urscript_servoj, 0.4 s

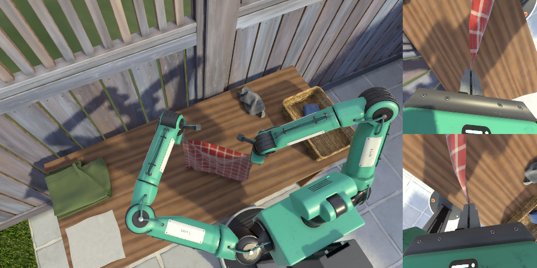R joints 155 7 -119 119 140 -56 30, 380 31 1164, 15 0 -99, 76 -64 11, 2. L joints 118 52 -102 97 114 -91 -85, 586 280 1165, 2 -16 -99, -76 64 -11, 2. Torso joints 636. Base. Camera 75 438 2326, 39 -19 -90, -43 -90 1
servoj([2.7018, 0.1185, -2.0828, 2.0699, 2.4419, -0.9727, 0.5170]) # right
rq_move(251) # right
servoj([2.0558, 0.9048, -1.7798, 1.6873, 1.9855, -1.5876, -1.4904]) # left
rq_move(251) # left
set_torso([0.636])
set_base([0.000, 0.000, 0.0000])

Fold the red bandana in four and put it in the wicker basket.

servoj([2.5429, 0.2080, -2.0819, 2.0961, 2.2836, -0.9742, 0.5731]) # right
rq_move(254) # right
servoj([1.9984, 0.8198, -1.8096, 1.6206, 1.9611, -1.5624, -1.4911]) # left
rq_move(254) # left
set_base([0.000, 0.000, 0.0001])
